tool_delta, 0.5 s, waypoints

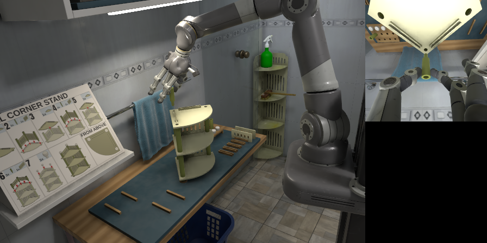R -85 400 1226, -34 90 27, -67 -3 -74, 17, tips 0 -22 176, 30 95 177, 0 19 178, -30 94 176. Base. Camera 802, -4 42 91, 100 9 0

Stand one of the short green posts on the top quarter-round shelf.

R511499522500500500485t500507498i500500500m500490497r500501500 B500500500
